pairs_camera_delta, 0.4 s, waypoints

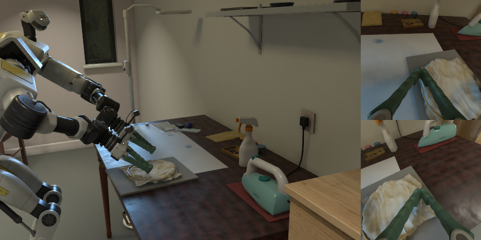R -125 192 1436, 79 59 17, 1 27 -96, 0. L -128 134 1647, 79 59 18, 1 27 -96, 0. Camera 1379, -3 -96 -27

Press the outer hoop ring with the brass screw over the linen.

R: position x=+1 y=+4 z=+1 rotation rx=+0.0 ry=-1.6 rz=+0.1 grip=+1 | L: position x=-3 y=+5 z=+1 rotation rx=+0.0 ry=-0.9 rz=-0.3 grip=+1
